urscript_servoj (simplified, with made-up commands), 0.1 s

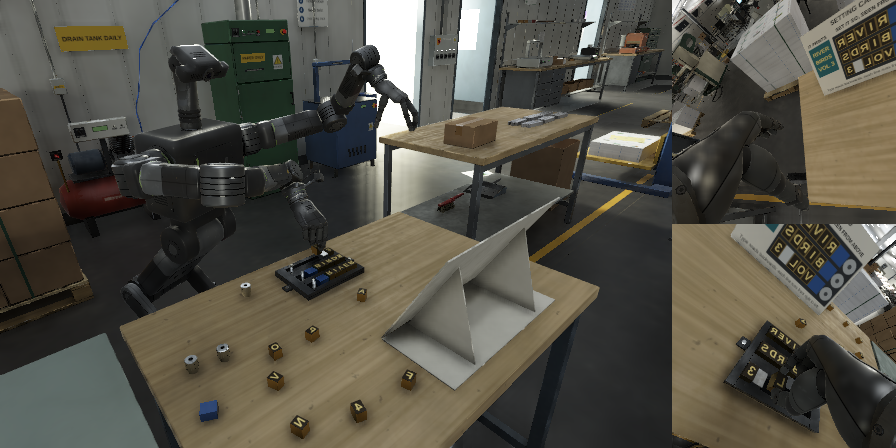R joints 101 7 -103 109 61 -98 124, 428 23 63, 0 -1 -100, 93 -37 0, 12, tips 15 28 124, 15 63 125, 7 45 62, -10 43 55, -22 42 51. L joints 105 52 -56 86 73 -100 27, 540 339 356, 0 0 -100, -100 1 0, 96, tips 15 12 123, 21 -106 124, 4 -106 125, -13 -107 122, -28 -104 102. Torso joints 245. Base. Camera 980 -852 612, -44 79 -42, 88 47 -4
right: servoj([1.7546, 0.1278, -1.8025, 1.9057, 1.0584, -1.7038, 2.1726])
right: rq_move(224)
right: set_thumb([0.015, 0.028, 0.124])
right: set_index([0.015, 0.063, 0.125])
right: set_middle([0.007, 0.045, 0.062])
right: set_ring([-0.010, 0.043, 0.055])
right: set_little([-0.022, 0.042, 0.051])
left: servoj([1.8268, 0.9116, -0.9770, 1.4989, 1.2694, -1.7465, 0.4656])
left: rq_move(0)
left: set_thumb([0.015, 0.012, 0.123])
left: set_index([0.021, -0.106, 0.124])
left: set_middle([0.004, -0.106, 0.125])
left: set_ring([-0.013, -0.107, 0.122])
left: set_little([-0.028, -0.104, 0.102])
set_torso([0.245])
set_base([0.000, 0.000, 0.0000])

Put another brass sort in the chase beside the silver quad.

right: servoj([1.7504, 0.1321, -1.8088, 1.9029, 1.0491, -1.6928, 2.1618])
right: rq_move(255)
right: set_thumb([0.016, 0.041, 0.120])
right: set_index([0.017, 0.050, 0.121])
right: set_ring([-0.010, 0.044, 0.055])
right: set_little([-0.021, 0.041, 0.051])
